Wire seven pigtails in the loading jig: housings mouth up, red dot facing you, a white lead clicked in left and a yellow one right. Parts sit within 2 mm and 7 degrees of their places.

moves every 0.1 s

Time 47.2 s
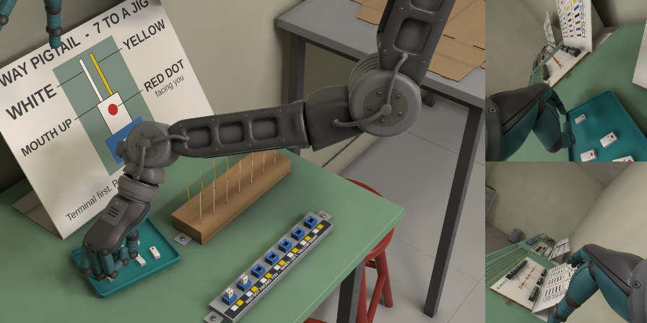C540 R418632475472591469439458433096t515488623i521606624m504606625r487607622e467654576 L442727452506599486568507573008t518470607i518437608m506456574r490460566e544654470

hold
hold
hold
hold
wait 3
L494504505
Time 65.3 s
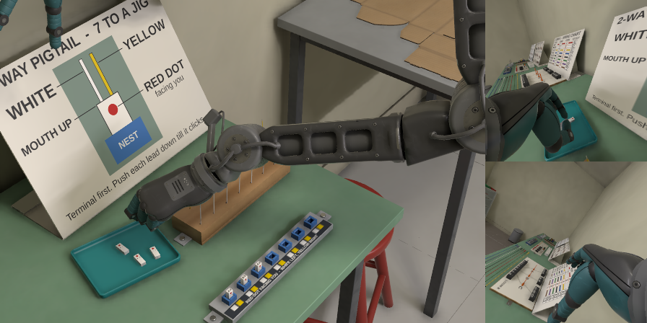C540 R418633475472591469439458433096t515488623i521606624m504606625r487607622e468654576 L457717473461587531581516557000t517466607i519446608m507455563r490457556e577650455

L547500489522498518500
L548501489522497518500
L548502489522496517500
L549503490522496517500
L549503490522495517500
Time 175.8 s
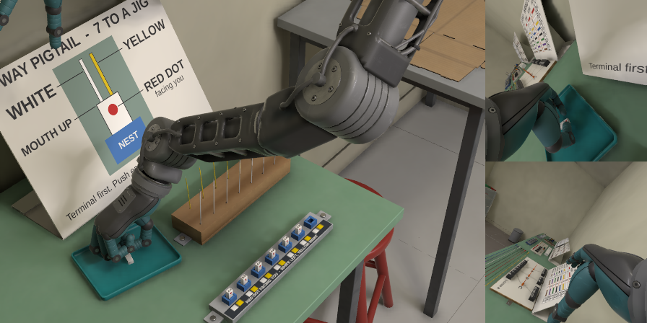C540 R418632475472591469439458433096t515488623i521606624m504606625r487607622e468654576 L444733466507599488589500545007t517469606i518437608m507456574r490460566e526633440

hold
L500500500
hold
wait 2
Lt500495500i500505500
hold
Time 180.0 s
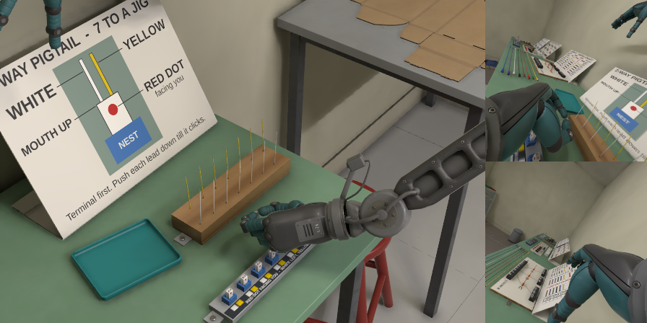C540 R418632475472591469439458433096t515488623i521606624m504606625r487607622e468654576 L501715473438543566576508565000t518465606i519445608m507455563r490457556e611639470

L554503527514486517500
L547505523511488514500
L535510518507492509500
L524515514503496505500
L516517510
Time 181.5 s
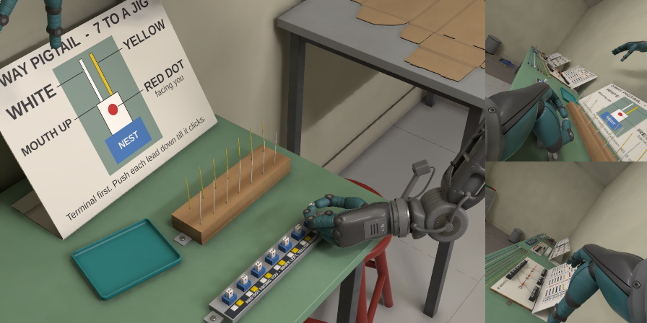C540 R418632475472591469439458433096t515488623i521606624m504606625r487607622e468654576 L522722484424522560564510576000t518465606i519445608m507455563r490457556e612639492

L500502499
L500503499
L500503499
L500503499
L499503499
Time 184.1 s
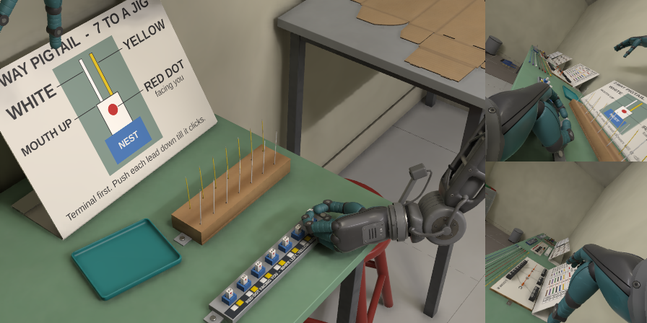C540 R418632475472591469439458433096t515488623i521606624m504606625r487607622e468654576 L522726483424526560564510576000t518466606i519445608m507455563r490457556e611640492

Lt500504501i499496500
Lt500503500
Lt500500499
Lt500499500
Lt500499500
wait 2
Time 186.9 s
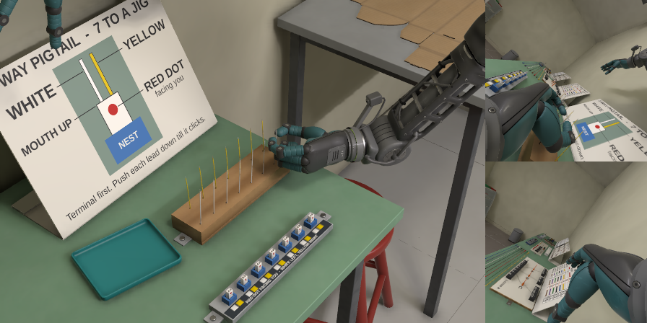C540 R418632475472591469439458433096t515488623i521606624m504606625r487607622e468654576 L507710518408500539538513591006t518468606i518438608m506457574r490460566e603640512

L500500500
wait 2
Lt499495500i500506500
hold
Li501506499
Lt500498500i501506499
Li501506499
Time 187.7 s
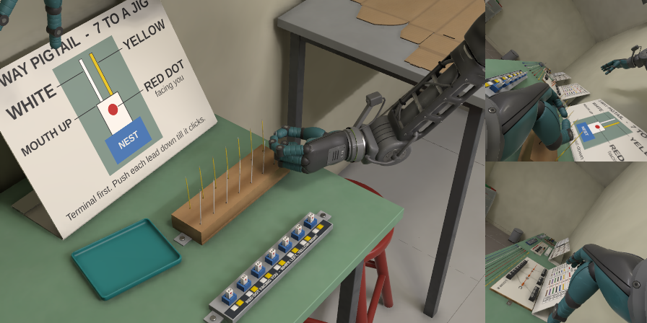C540 R418632475472591469439458433096t515488623i521606624m504606625r487607622e468654576 L507710518408500539538513591000t517464607i519444608m506457574r490460566e603640512

Lt500503500i500501500
Lt500499499i500502499m500500499r500500499
Lt500497500i500502500m500500501r499500500
Lr499500500
Lt500496500m500500501r500500501
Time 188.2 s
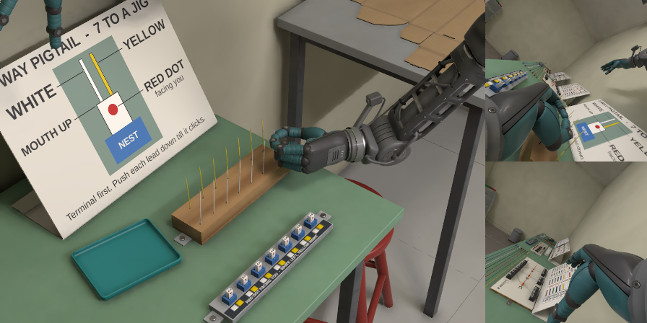C540 R418632475472591469439458433096t515488623i521606624m504606625r487607622e468654576 L507710518408500539538513591000t517462606i519448608m506457574r489460566e603640512

Lt500495500
Lt500499499i500502499r501500500
Lt501497498i501504498m500500498r500500498
Lt501497497i501505497m500500497r500500497
Lm500500497r500500497
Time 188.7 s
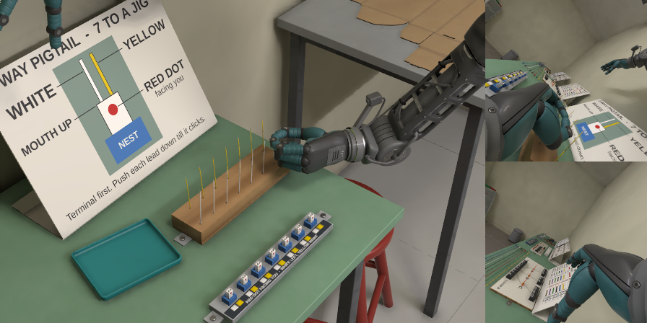C540 R418632475472591469439458433096t515488623i521606624m504606625r487607622e468654576 L507710518408500539538513591000t518460606i519449608m506457573r490460565e603640512

Lm500500497r500500497
Lt500497498m500500497r500500497
Lm500500497r500500497
Lm500500497r500499497
hold
hold
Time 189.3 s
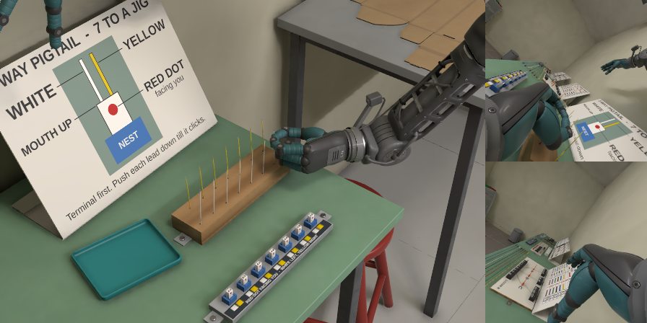C540 R418632475472591469439458433096t515488623i521606624m504606625r487607622e468654576 L507710518408500539538513591000t518460606i519450608m506457567r490459559e603640512

L501494500m500499498r500499499
L501488500e511494496
L501481500e517492492
L501478499e519491490
L503480498e517491491
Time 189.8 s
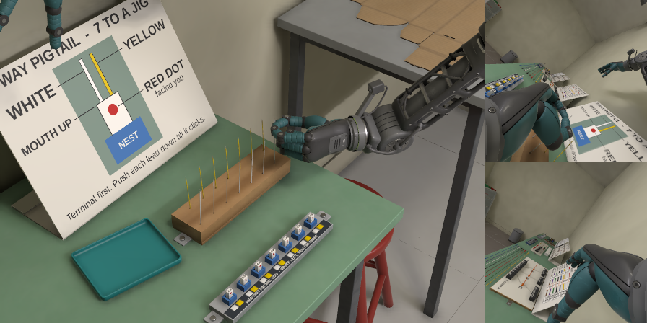C540 R418633475472591469439458433096t515488623i521606624m504606625r487607622e468654576 L507702517408500539538513591000t518460606i519450608m506456566r490458558e609637509

L506486496e514493491
L506492485
L503496473
L496499460500500499500
L489500452499500499500
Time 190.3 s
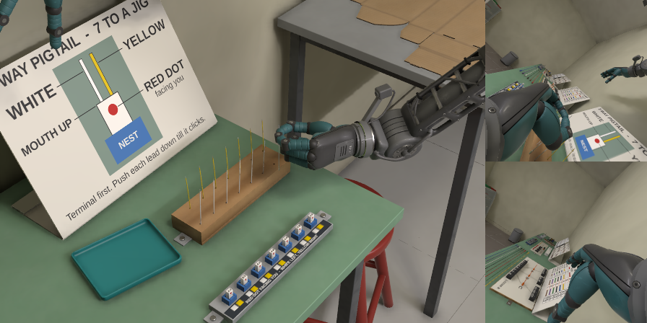C540 R418633475472591469439458433096t515488623i521606624m504606625r487607622e468654576 L507700505408501539539513591000t518460606i519450608m506456565r490458558e614635502

L485500447499500499500
L484500446499500498500
L484501447
L484501448499499498500
L484500448
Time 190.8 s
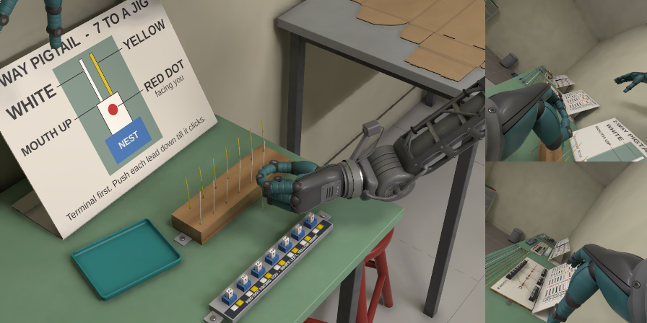C540 R418632475472591469439458433096t515488623i521606624m504606625r487607622e468654576 L499700478408504538539513591000t518460606i519450608m506456565r490458558e613639489

L485500447499499498500
L485500447
L485500447500499498500
L485501450499500498500
L485501454499500498500
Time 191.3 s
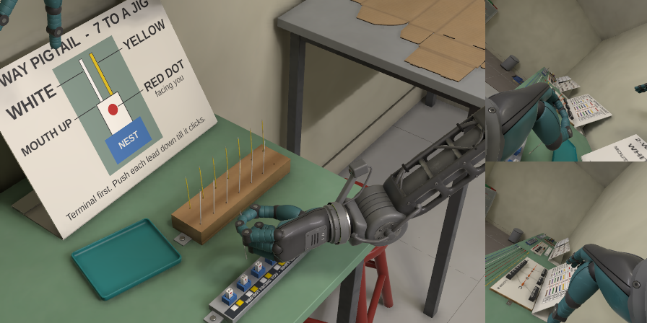C540 R418632475472591469439458433096t515488623i521606624m504606625r487607622e468654576 L491700452408507538539514591000t518460606i519450608m506456565r490458558e608642475

L483501466
L482502480
L488502493
L495501498
hold
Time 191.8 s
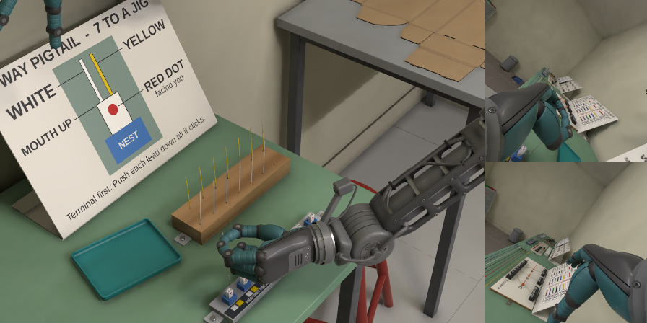C540 R418633475472591469439458433096t515488623i521606624m504606625r487607622e468654576 L485701445408508538539513591000t518460606i519450608m506456565r490458558e602645469

hold
hold
hold
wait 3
L501501495
L502503491
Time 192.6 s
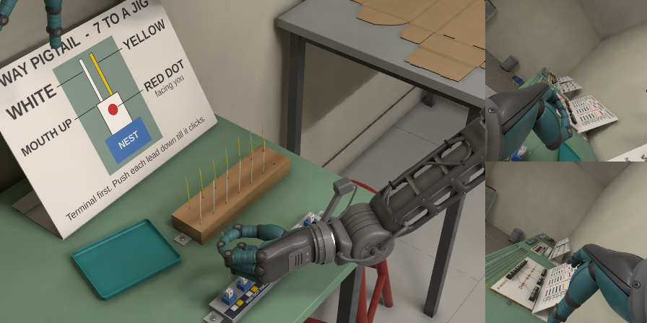C540 R418633475472591469439458433096t515488623i521606624m504606625r487607622e468654576 L485701444408508538538513591000t518460606i519450608m506456565r490458558e602645469

L502503490
L501503493
L499502496
L497502498
L497503499
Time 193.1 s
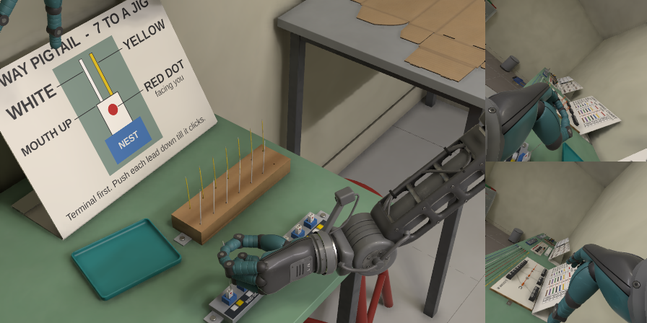C540 R418632475472591469439458433096t515488623i521606624m504606625r487607622e468654576 L485702441408508538539513591000t518460606i519450608m506456565r490458558e601645467

L497503500
L497503500
L497502499
L498502499
hold
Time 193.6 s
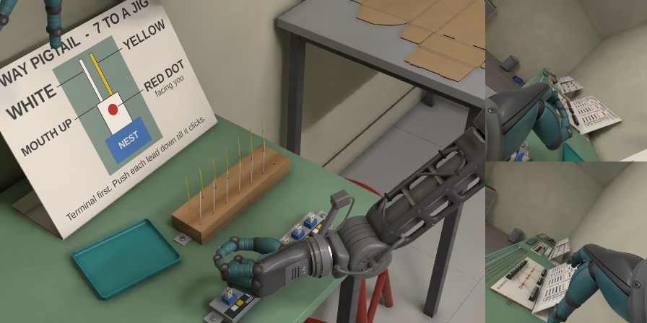C540 R418632475472591469439458433096t515488623i521606624m504606625r487607622e468654576 L483704440408508538539513591000t518460606i519450608m506456565r490458558e599646467

L500501500
hold
hold
hold
hold
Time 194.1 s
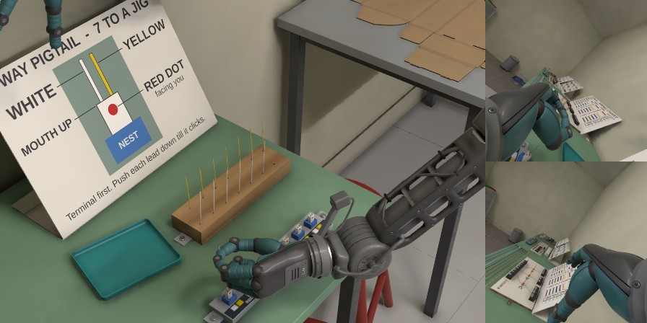C540 R418632475472591469439458433096t515488623i521606624m504606625r487607622e468654576 L483704440408508538539513591000t518460606i519450608m506456565r490458558e599646467

L500502500
L501503500
L503503502
L505502503
hold
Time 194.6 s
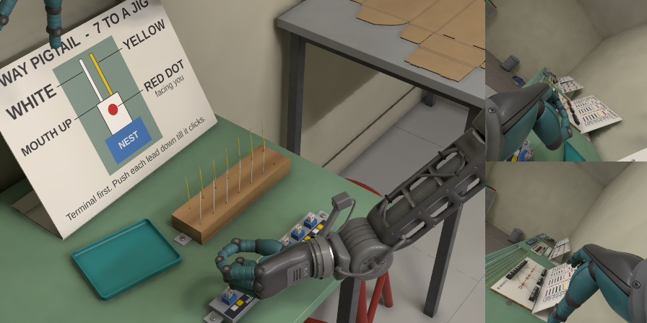C540 R418632475472591469439458433096t515488623i521606624m504606625r487607622e468654576 L484705441408508538539513591000t518460606i519450608m506456565r490458558e599646467

hold
L500500500
hold
hold
L500502500
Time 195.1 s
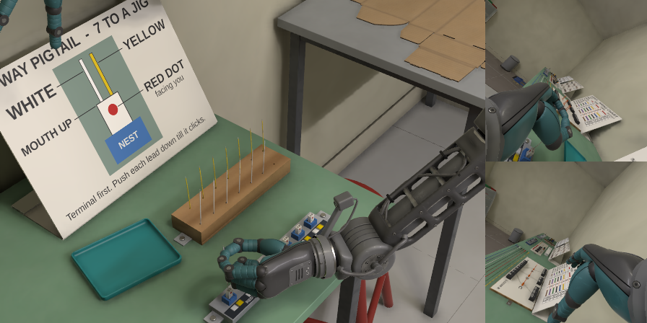C540 R418632475472591469439458433096t515488623i521606624m504606625r487607622e468654576 L485705441408508538539513591000t518460606i519450608m506456565r490458558e599646467

L500504500
Lt500497499i501505497
hold
hold
hold
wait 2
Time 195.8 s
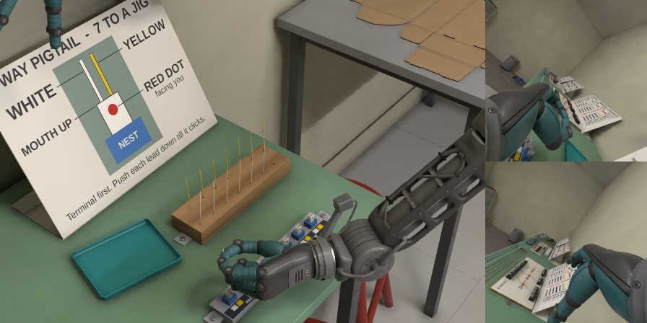C540 R418632475472591469439458433096t515488623i521606624m504606625r487607622e468654576 L485706441408508538539513591000t518461606i519450608m506456565r490458558e598647467

L500500500
Li501504498
Lt501496498
hold
Lt500495498
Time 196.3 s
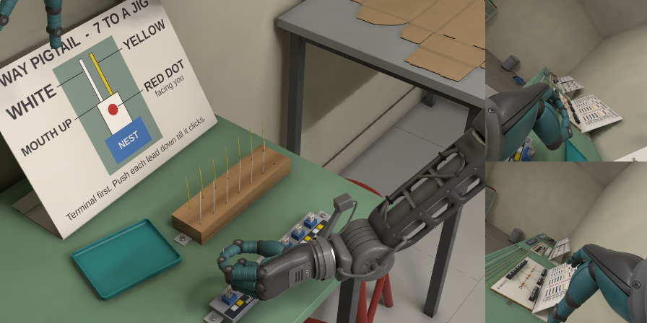C540 R418633475472591469439458433096t515488623i521606624m504606625r487607622e468654576 L485706441408508538539513591000t518461607i520450608m506456565r490458558e598647467

Li500504497
Lt500498499i500499499m500500502r500501502
Lt500501500i500498500
Lt500503500i500496500
Lt500506500i500494501
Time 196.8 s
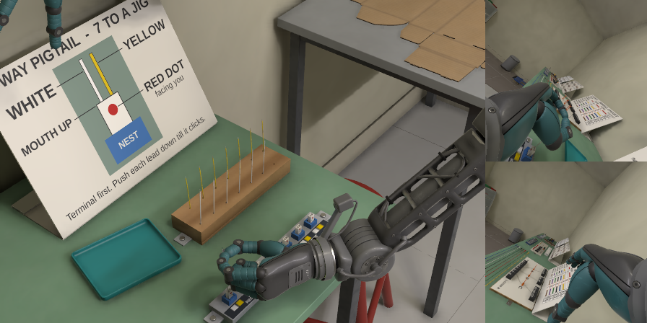C540 R418632475472591469439458433096t515488623i521606624m504606625r487607622e468654576 L485706441408508538539513591000t518462607i519447608m506456567r490459560e598647467

Lt500510502i499490500m500501503r500500502
Lt500506500m500501505r500501504
Lm500501505r500501504
Li499498500m500500504r500500504
Lr500500502
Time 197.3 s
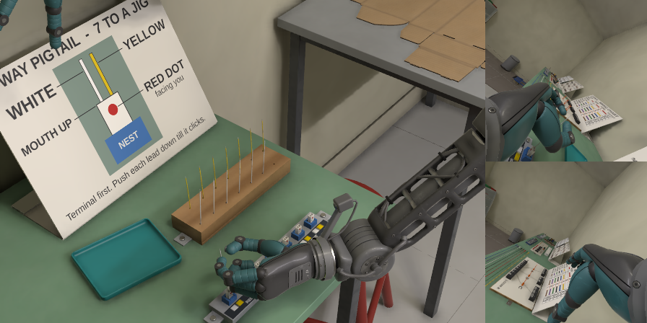C540 R418632475472591469439458433096t515488623i521606624m504606625r487607622e468654576 L485706441408508538539513591006t517469607i518438608m506457573r490460565e598647467

hold
L506500500
L516500499
L521501508
L519502527
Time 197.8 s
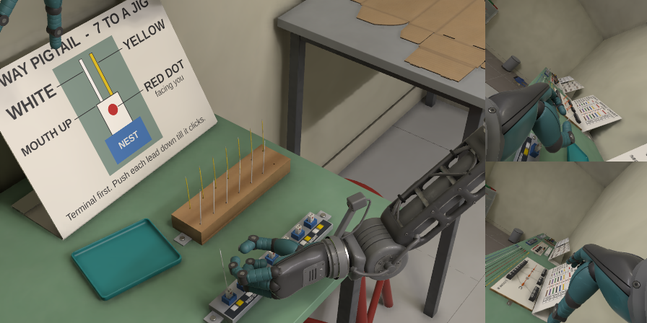C540 R418632475472591469439458433096t515488623i521606624m504606625r487607622e468654576 L491706443408508538539513591006t517469607i518438608m506457574r490460566e602645467

L513503546501500501500
L511504556501500502500e509499534
L511503557
L511503558500500502500
L511503558501500502500
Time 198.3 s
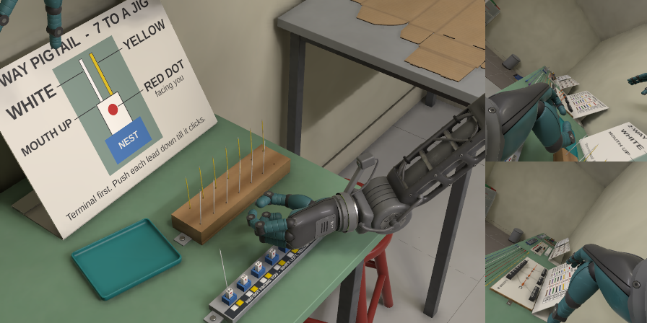C540 R418633475472591469439458433096t515488623i521606624m504606625r487607622e468654576 L497708471407505538538513592006t518469607i518438608m506457574r490460566e607644483

L511504558501501502500
L511504558
L511504557501501502500
L511503557
L510503558
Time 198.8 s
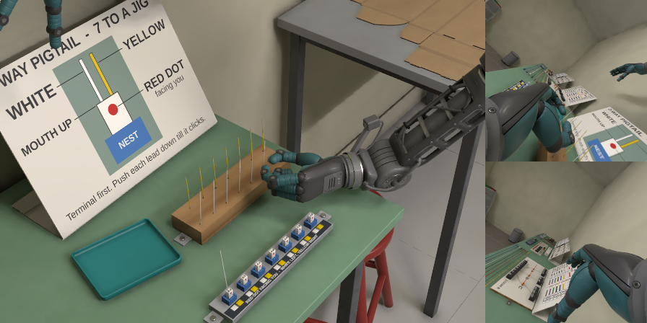C540 R418632475472591469439458433096t515488623i521606624m504606625r487607622e468654576 L503709500408502538538513591006t518469607i518438608m506457574r490460566e607642497

L511504557500500501500
L510504557501500502500
L506503550
L499502538
L491501524
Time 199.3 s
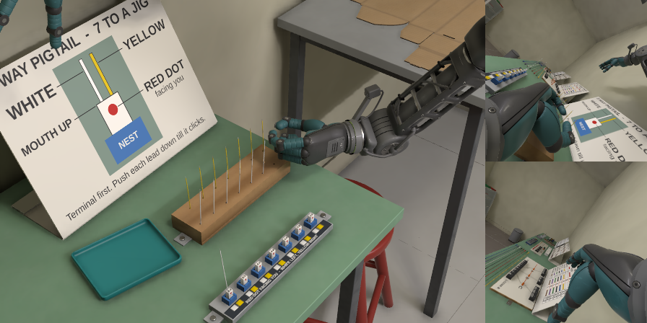C540 R418633475472591469439458433096t515488623i521606624m504606625r487607622e468654576 L506711525408500538538513592006t517469607i518438608m506457574r490460566e602642509

L485501514
L485500507
L492500503
hold
hold
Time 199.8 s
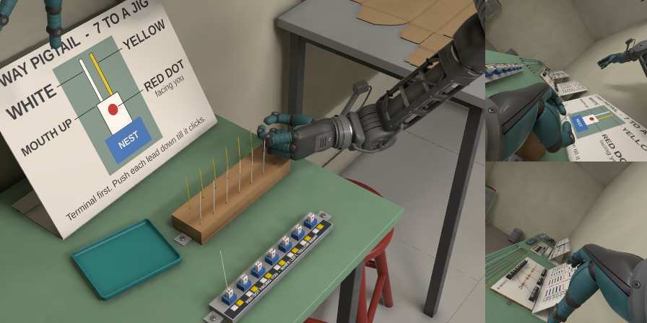C540 R418632475472591469439458433096t515488623i521606624m504606625r487607622e468654576 L502711527408500538538513592006t517469607i518438608m506457574r490460566e599643511

hold
hold
L499499500
L499499499
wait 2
L500500500
